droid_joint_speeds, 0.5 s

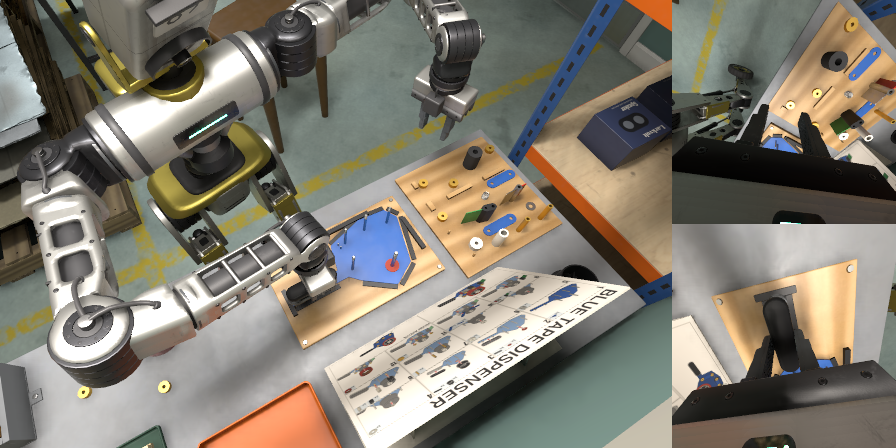R joints 98 14 -106 106 -85 76 12, 356 -3 912, -2 -3 -100, -98 20 1, 29. L joints 86 97 -74 127 97 -99 -49, 290 390 1005, 0 0 -100, 99 17 0, 42. Torso joints 407. Base. Camera 598 -114 1659, -37 27 -89, 65 76 -3

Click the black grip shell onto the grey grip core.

[-0.03, -0.01, -0.02, -0.01, -0.03, -0.02, 0.00, 0.84, 0.00, 0.00, 0.00, 0.00, 0.00, 0.00, 0.00, 0.62, 0.000, 0.000, 0.000, 0.000]
